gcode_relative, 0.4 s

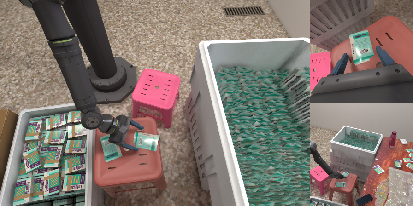R 654 -282 473, 61 35 -71, 50 -87 0, 86. Camera 849 -395 1193, -31 36 -88, 75 66 0

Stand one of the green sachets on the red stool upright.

G91 G1 X1.1 Y0.0 Z-6.2
